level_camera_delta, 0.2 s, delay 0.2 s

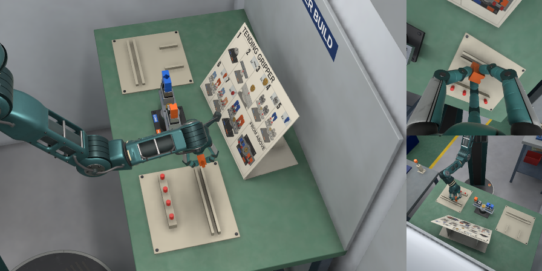R 27 1422 992, 18 98 7, 23 3 -97, 18, tips 0 -14 152, 17 10 152, -16 9 153. Base. Camera 1548, 2 80 60, 100 -2 0

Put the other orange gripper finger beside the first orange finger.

R479450598514500483485t500509496i483492491m518491490 B500500500
